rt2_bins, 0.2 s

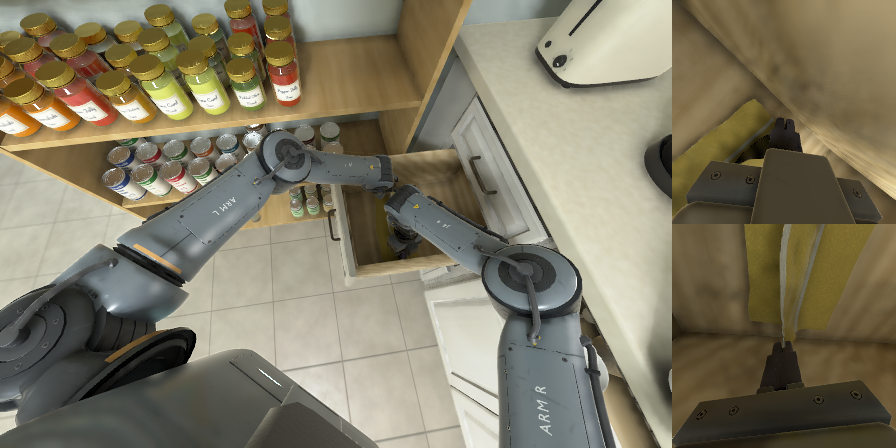R 479 -71 533, -14 -26 -95, 85 -53 2, 2. L 692 97 530, 51 -2 -86, 84 -22 50, 2. Base. Head 31 69. Camera 208 29 1290, 31 19 -93, 52 -85 0

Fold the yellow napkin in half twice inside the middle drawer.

0 122 135 118 127 126 126 254 123 134 119 132 132 123 255 128 128 128 128 128
